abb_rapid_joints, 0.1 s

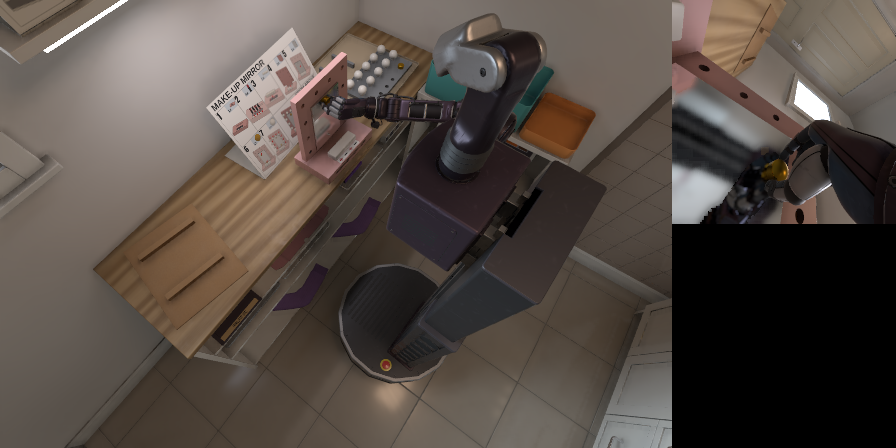R joints 6 52 -28 96 9 26 -40, 527 -222 1030, 100 4 0, -4 98 22, 17, tips 13 18 104, 13 60 105, 6 36 62, -8 34 55, -18 33 50. Torso joints 781. Base. Camera -18 352 1817, 30 -31 -90, -77 -64 -4
MoveAbsJ [5.5,52.5,-27.6,96.4,9.1,25.6,-40.4], vmax, fine, tool0;
g_MoveTo 17.4;
Set_thumb [12.6,18.2,104.4];
Set_index [12.6,60.4,105.1];
Set_middle [5.7,36.1,61.7];
Set_ring [-8.0,33.7,55.1];
Set_little [-17.8,32.9,49.6];
Set_torso [780.8];
Set_base [0.0,0.0,0.0];

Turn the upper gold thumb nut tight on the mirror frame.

MoveAbsJ [13.2,62.3,-38.0,104.5,-1.9,9.4,-43.5], vmax, fine, tool0;
g_MoveTo 17.6;
Set_thumb [12.6,18.5,104.5];
Set_index [13.0,60.4,105.1];
Set_middle [5.7,36.1,61.3];
Set_ring [-8.1,33.6,55.1];
Set_little [-17.4,32.9,48.8];
Set_base [0.0,-0.1,0.0];
